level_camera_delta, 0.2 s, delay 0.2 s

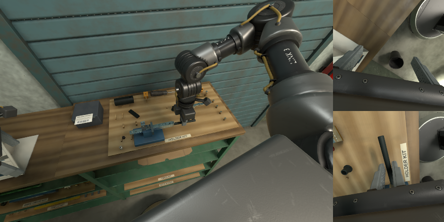R 78 520 375, 1 100 0, 24 0 -97, 16. L -460 403 160, 0 100 0, 64 0 -77, 110. Base. Head -27 50. Camera 594, 0 76 64, 100 0 0

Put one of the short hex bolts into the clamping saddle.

R514474513500508500500 B500500500
